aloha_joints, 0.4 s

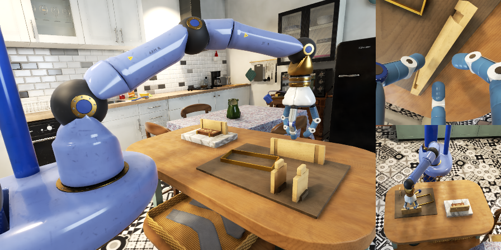R joints 7 59 -39 57 34 74 -45, 611 -255 96, 0 0 -100, 100 6 0, 38, tips 0 -27 147, 23 14 146, -23 14 147. Torso joints 547. Base. Camera -56 -489 299, 64 73 -23, 74 -67 -8
[0.130, 1.027, -0.683, 0.997, 0.597, 1.294, -0.777, 0.27, 0.000, -0.027, 0.147, 0.023, 0.014, 0.146, -0.023, 0.014, 0.147, 0.547, 0.000, 0.000, 0.000]

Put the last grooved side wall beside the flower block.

[0.126, 1.051, -0.664, 1.037, 0.606, 1.227, -0.789, 0.27, 0.000, -0.027, 0.147, 0.023, 0.013, 0.147, -0.023, 0.014, 0.146, 0.547, 0.000, 0.000, 0.000]
